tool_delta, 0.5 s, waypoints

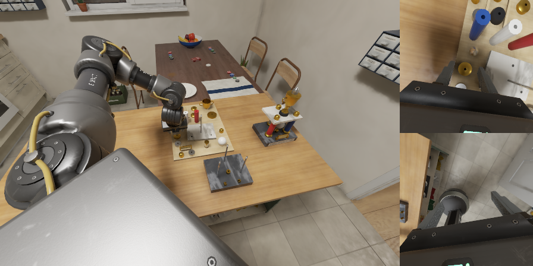R 578 366 53, 0 100 0, 76 0 -65, 110. L -122 574 536, -9 90 43, 98 0 20, 54. Base. Head 41 48. Camera 631, 0 74 67, 100 0 0

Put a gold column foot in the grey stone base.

R499501500 L485500529499500500500 B500500500
